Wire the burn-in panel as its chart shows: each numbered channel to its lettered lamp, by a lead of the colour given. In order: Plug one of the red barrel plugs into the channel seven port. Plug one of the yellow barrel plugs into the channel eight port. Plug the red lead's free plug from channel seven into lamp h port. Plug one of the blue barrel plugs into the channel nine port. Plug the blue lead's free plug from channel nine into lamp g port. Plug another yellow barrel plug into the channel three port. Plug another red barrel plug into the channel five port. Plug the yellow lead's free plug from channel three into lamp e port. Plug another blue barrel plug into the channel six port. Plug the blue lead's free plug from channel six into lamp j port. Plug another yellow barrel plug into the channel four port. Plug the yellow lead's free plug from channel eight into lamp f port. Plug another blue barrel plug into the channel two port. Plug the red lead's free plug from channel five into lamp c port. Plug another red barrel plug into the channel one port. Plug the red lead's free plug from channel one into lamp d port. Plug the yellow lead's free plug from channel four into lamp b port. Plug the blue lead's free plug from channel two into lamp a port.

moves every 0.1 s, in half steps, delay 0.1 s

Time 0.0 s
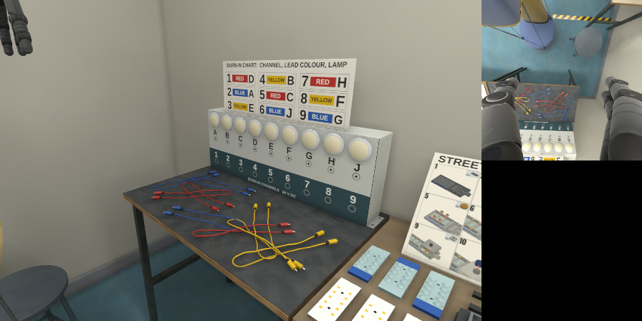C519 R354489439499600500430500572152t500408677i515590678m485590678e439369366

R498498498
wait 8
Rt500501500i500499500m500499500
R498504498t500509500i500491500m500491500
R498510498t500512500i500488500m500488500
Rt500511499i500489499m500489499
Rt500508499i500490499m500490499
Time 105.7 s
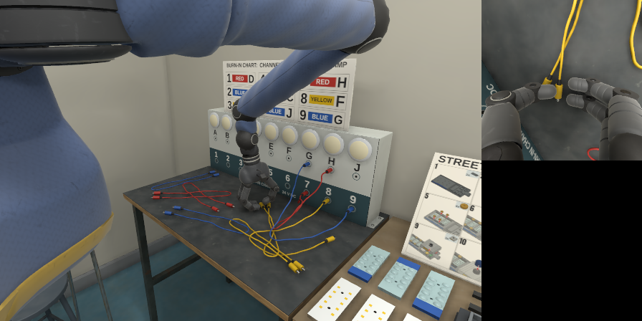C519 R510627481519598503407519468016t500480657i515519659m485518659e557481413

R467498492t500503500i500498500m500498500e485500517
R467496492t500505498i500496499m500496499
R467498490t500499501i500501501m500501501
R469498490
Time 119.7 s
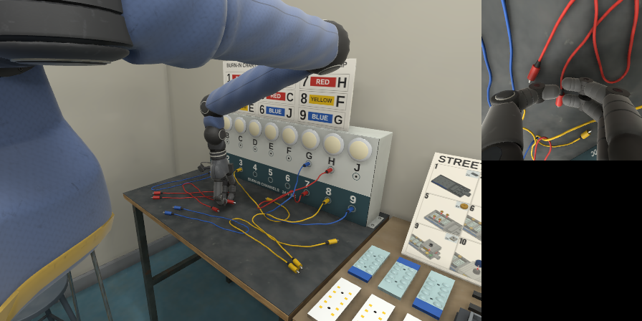C519 R479623487512599497528500596003t500486658i515509658m485512659e543491426

R496480499t500505498i500498500m500496499
hold
Rm500495499
Rt500505497
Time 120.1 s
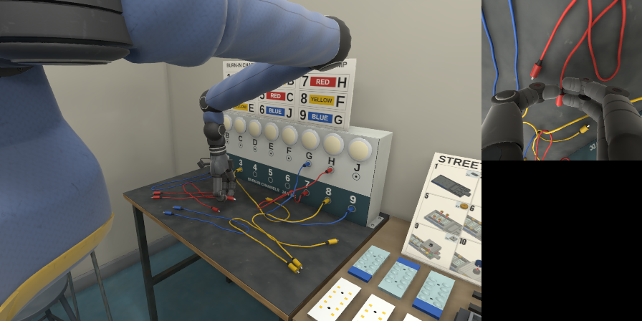C519 R478621487512599497528500596002t500486659i515509659m485512660e543490426

Ri500497499
R502482498500494500500t500506497
R508456499500484500500
R518426501498466498500e516446489
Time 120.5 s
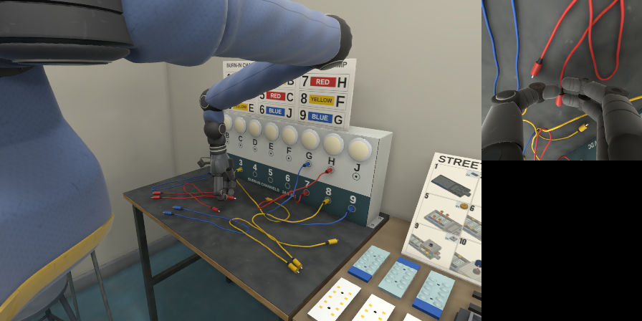C519 R480617487512599497523500597002t500486659i515509659m485512660e545487425

R528406503498446498500e520426481
R542412514498432498500t500507496m500494497e525426474
R558434527498424498500t500508495i500496498m500493497e528444469
R570474539499422496500t500509494i500495497m500492496e521454473
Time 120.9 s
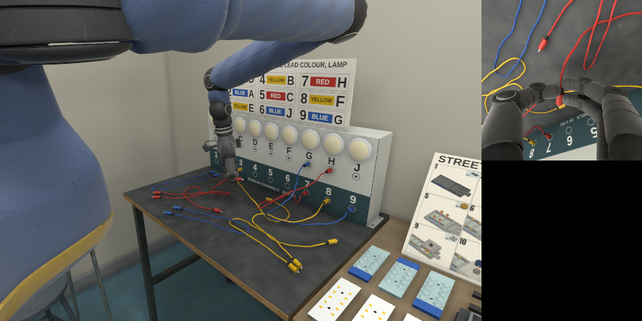C519 R491600491513599504468500595001t500486659i515508659m485512660e550472420

R576514549499424496500t500510494i500494497m500491496e516478481
R573542556500430498500t500512493i500493496m500489495e512504488
R569560556500438498500t500512492e507526497
R560560550502454498500t500512492i500493496m500488494e504536501
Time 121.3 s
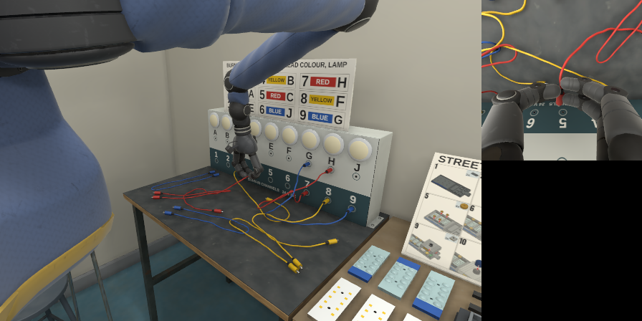C519 R505608502512599509430502572000t500487659i515507658m485512660e552470418

R547548543502478498500t500513492e499532504
R531532530i500494497
R515516517
R505504507
